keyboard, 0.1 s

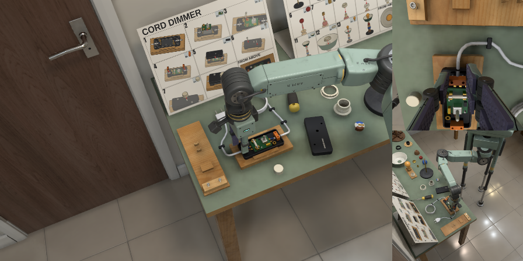R -3 899 590, 0 100 0, -35 0 94, 25. Base. Camera 966, -12 80 58, 99 15 0

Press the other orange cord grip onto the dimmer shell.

> f1 x10
